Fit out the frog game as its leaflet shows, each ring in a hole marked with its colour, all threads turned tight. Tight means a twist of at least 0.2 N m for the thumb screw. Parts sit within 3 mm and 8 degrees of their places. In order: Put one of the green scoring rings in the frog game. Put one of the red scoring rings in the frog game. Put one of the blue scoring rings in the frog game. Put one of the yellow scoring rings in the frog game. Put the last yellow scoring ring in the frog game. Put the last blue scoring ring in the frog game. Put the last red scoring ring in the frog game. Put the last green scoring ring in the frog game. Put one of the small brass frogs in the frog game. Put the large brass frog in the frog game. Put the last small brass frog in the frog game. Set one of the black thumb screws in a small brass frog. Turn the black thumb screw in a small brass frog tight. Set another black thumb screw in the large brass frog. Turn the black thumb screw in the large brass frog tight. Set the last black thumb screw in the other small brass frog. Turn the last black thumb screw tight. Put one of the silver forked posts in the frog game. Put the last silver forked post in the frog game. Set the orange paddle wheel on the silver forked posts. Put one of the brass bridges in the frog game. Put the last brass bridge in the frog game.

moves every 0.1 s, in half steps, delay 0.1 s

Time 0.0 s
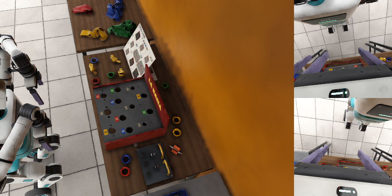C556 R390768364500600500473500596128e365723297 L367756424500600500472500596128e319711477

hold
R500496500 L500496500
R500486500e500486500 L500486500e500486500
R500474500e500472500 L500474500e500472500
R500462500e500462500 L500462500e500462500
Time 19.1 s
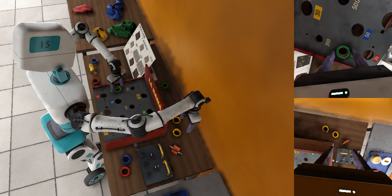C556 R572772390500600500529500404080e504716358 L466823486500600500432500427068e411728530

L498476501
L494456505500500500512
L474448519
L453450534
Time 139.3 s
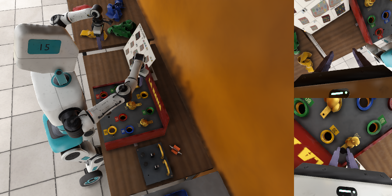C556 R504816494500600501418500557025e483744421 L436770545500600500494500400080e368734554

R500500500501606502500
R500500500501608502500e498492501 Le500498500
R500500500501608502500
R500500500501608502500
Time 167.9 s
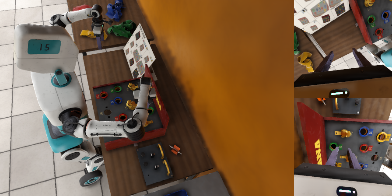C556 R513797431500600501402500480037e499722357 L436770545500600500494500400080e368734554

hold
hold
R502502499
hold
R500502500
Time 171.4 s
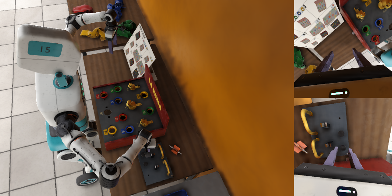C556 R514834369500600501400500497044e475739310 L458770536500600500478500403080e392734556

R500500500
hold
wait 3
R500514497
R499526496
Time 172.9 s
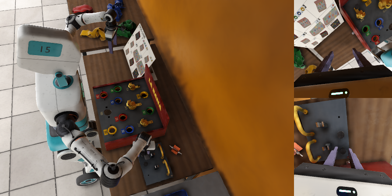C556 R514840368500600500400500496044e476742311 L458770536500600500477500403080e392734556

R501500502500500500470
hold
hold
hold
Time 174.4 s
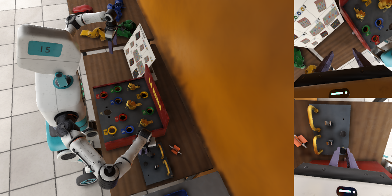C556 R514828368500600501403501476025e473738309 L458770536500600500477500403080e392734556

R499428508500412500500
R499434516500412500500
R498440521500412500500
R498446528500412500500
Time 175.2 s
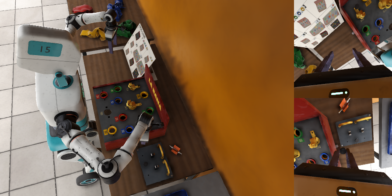C556 R513801378500600500501500400025e475729313 L458770536500600500477500403080e392734556

R496482550500412500500
R496488552502412499500
R496490552502412499500
R496494552500412500500e524492540
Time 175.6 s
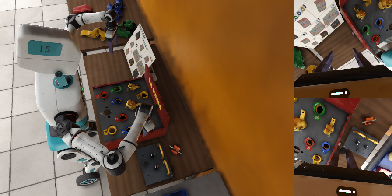C556 R512796390500600500570500429025e482727323 L458770536500600500477500403080e392734556

R496498552500412500500e523492542
R496498552500412500500e522494544
R497498551502412499500
R496498552502412499500
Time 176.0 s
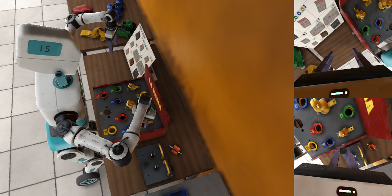C556 R512796401500600500598500480025e486725330 L458770536500600500477500403080e392733556

R497498554500412500500
R497498554500412500500
R496500552500412500500
R496498552502412499500e513500545
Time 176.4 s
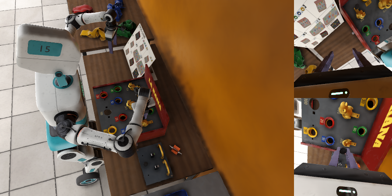C556 R511795412500600500589500546025e491726340 L458770536500600500477500403080e392733556

R495498555502412499500e512498551
R496498557500412500500
R496500557500412500500
R496500560502412499500
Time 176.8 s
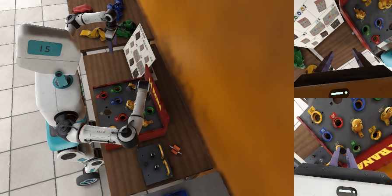C556 R510795425500600500541500591025e493727351 L458770536500600500477500403080e392733556

R494500561502412499500
R496504562500412500500
R495508565500412500500
R495516568502412499500
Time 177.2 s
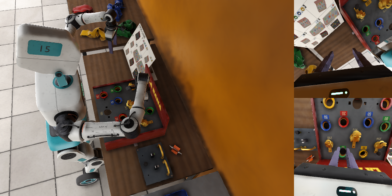C556 R509795438499600500474500597025e495730364 L458770536500600500477500403080e392733556

R496524567500414497500e495512568
R497538554500422497500e494516553
R498550538502436499500
R498550518502462499500
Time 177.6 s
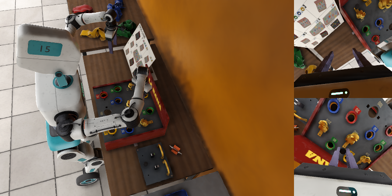C556 R508801452500600499422500562025e494733378 L458770536500600500477500403080e392734556

R499540506502486499500
R500522500
hold
R500500500500500500500
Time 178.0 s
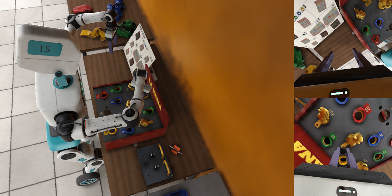C556 R508809454500600500412500547025e494738380 L458770536500600500477500403080e392734556

hold
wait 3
R499512498
R499522498
R500524500
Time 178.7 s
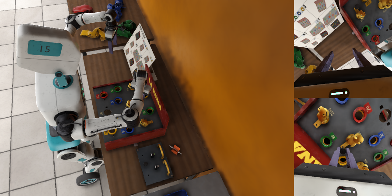C556 R508811454500600500412500547025e494738380 L458770536500600500477500403080e392734556

R500520500
R500514500
R500510500
R500508500
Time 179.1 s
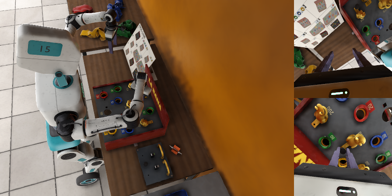C556 R508815454500600500412500547025e495741380 L458770536500600500477500403080e392734556

R500508500
R500506500500498500500
hold
hold
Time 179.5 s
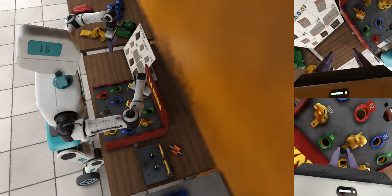C556 R508816454500600500412500547025e495741380 L458770536500600500477500403080e392734556

R501502502500546500500
R501502502500590500500
R501502502500606500500
R501502502502608499500
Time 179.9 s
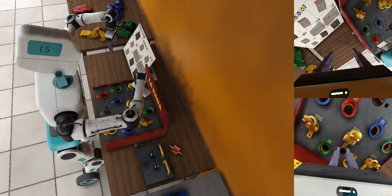C556 R508816454500600500439500579025e495741381 L458770536500600500477500403080e392734556

R501502502503608500500
R500502500501608502500
R500502500501608502500
R500502500501606502500
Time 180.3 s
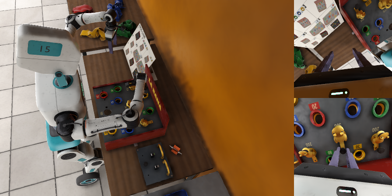C556 R508816454500600500517500599025e494741381 L458770536500600500477500403080e392734556

R502502499500606500500e499488498
R502502499500606500500
R502502499500606500500
R502502499500606500500
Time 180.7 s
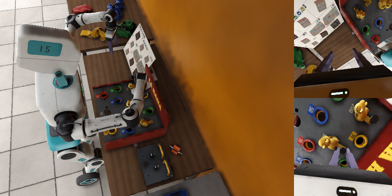C556 R508816454500600500583500556025e494739381 L458770536500600500477500403080e392734556

R502502499500606500500
R500502500500608500500
R499502498500608500500
R499500498502606499500
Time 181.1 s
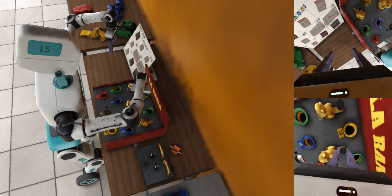C556 R508817454500600500597500477025e494738381 L458770536500600500477500403080e392734556

R499500498500606500500
R499500498501606502500
R499500498501606502500
R499500498501606502500
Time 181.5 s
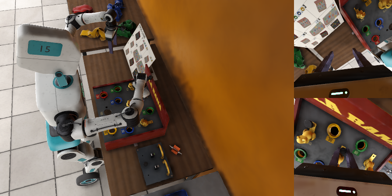C556 R508817454501600500542500409025e494737381 L458770536500600500477500403080e392734556

R499500498501606502500e499488506
R497500500501606502500
R498500501501606502500
R498500501501606502500
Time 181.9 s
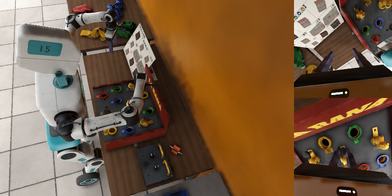C556 R508817454500600500463500407025e494735382 L458770536500600500477500403080e392734556

R498500501501606502500
R498500501501606502500
R498500501500608500500
R498500501500600500500
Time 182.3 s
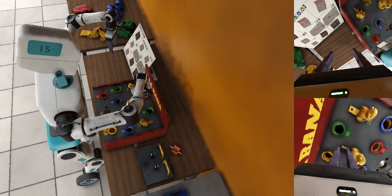C556 R508817454500600500411500454025e494734382 L458770536500600500477500403080e392734556

R498500501503560500500
R500500500502520499500
R500500500500504500500
hold
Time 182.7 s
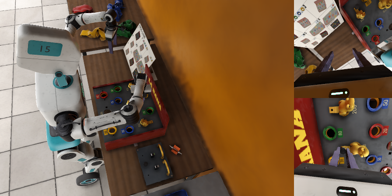C556 R508817454500600500401500490025e493732382 L458770536500600500477500403080e392734556

hold
R500500500500500500510
R498500501500500500507
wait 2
R500500500500492500500
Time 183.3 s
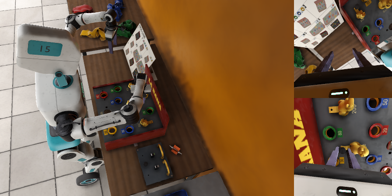C556 R508817454500600501400500490035e493732382 L458770536500600500477500403080e392734556

R502500499500454500500
R502500499500414500500
R501500502500396500500
R500500500499392498500
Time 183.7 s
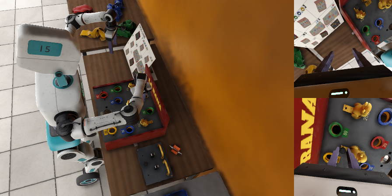C556 R508817454500600501414500448032e494733382 L458770536500600500477500403080e392734556

R500500500499392498500
R500500500500392500500
R500500500500392500500
R502500499502394499500
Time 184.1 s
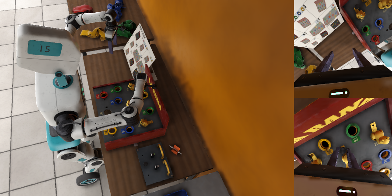C556 R508817454500600500480500402032e494736382 L458770536500600500477500403080e392734556

R500500500502394499500e502502499
R500500500500392500500
R500500500500392500500
R500500500500392500500
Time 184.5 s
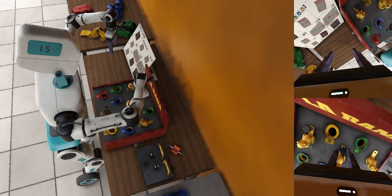C556 R508816454500600501558500419032e494737381 L458770536500600500477500403080e392733556

R500500500499392498500
R500500500499394498500
R500500500500394500500
R500500500500392500500
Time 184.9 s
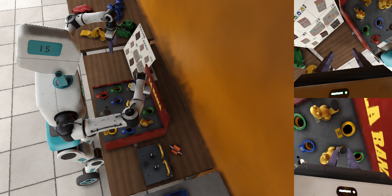C556 R508817454500600500599500487032e494738381 L458770536500600500477500403080e392733556

R500500500500392500500
R500500500500392500500
R502500499500392500500
R500500500500394500500
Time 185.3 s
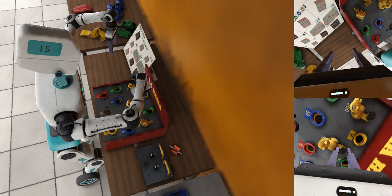C556 R508816454500600500577499564032e494740381 L458770536500600500477500403080e392733556

R500500500500394500500
R500500500499392498500
R500500500499392498500e500498503
R498500501500392500500
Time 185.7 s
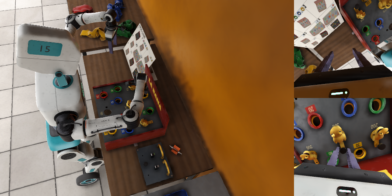C556 R508816454500600500506500600032e495741380 L458770536500600500477500403080e392733556

R500500500500392500500
R502502499500392500500
R500500500500394500500
R500500500499402498468
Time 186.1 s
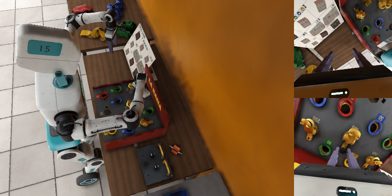C556 R508817454500600501430499572032e495742380 L458770536500600500477500403080e392733556

R500500500499438498500
R498500501500478500500
hold
hold
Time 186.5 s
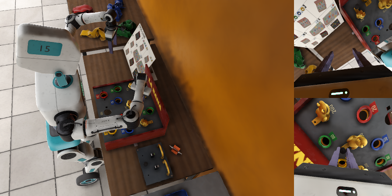C556 R508817454500600500409500541025e495742380 L458770536500600500477500403080e392733556

hold
R500500500500508500500
R500500500500546500500
R500500500500586500500
R500500500500604500500
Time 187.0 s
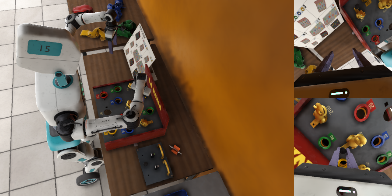C556 R508817454500600500422500562025e495742380 L458770536500600500477500403080e392733556

R500500500501608502500e500492500
R500500500501608502500
R500500500500608500500
R500500500501608502500
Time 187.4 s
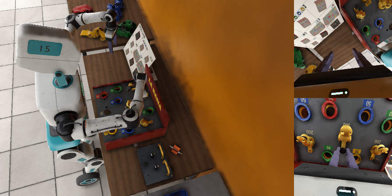C556 R508817454500600500481500598025e495741381 L458770536500600500477500403080e392733556

R500500500501608502500
R500500500500608500500
R500500500500608500500
R500500500500608500500
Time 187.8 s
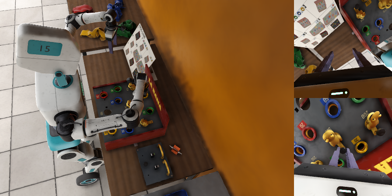C556 R508817454500600500560500580025e494740381 L458770536500600500477500403080e392733556

R500500500500608500500e499490498
R500500500500608500500
R500500500500608500500
R500500500502608499500
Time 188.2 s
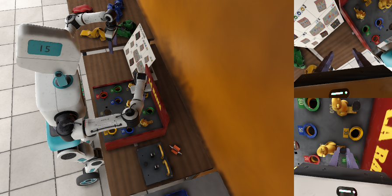C556 R508817454500600500599500511025e494739381 L458770536500600500477500403080e392733556

R500500500502608499500
R500500500501608502500
R500498500501608502500
R500498500500608500500
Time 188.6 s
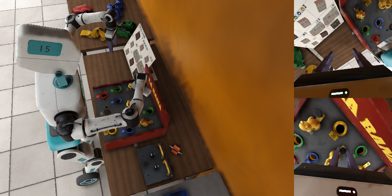C556 R508817454500600500575500434025e494738381 L458770536500600500477500403080e392733556

R500498500501608502500e498486501
R500498500501608502500
R500498500500608500500
R500498500500608500500
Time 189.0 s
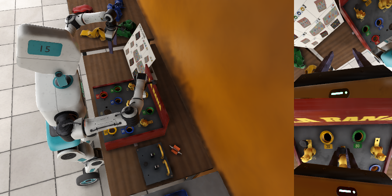C556 R508817454500600500503500400025e494736381 L458770536500600500477500403080e392734556

R500498500500608500500
R500498500500608500500
R500498500500608500500
R500498500500608500500
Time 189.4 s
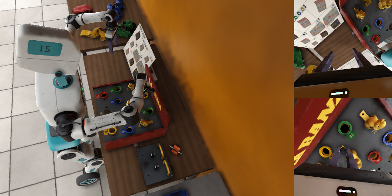C556 R508817454500600500428500430025e494734382 L458770536500600500477500403080e392734556

R500498500501600502500
R500498500500562500500
hold
hold
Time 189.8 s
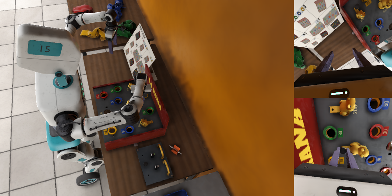C556 R508817454500600500400500490025e493733382 L458770536500600500477500403080e392734556

R500498500502500499500
hold
R500498500500500500500
hold
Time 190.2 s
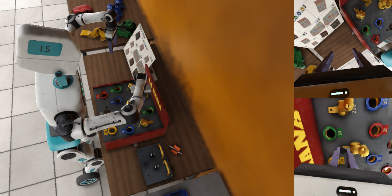C556 R508817454500600500400500492025e493733382 L458770536500600500477500403080e392734556

hold
hold
hold
hold
R498496501
hold
hold
R500496500500500500510
R500496500500500500507
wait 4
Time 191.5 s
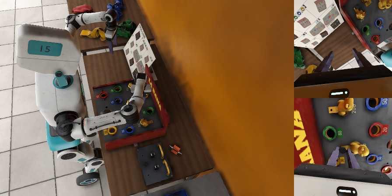C556 R508816454500600501400500492032e493732382 L458770536500600500477500403080e392733556

R500502500500476500500
R500500500500432500500
R500500500500402500500
R500502500500394500500
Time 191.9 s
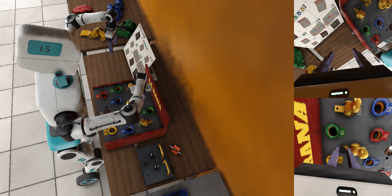C556 R508816454500600501405500468032e493733382 L458770536500600500477500403080e392734556

R499502498499392498500
R500500500499392498500
R500500500500392500500
R500500500500392500500
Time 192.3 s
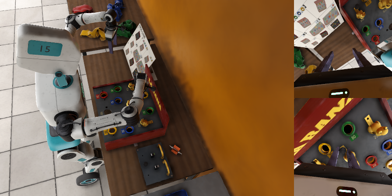C556 R508816454500600500459500409032e494735382 L458770536500600500477500403080e392734556

R500500500500394500500
R500500500500394500500
R500500500500392500500e500500500
R500500500502392499500
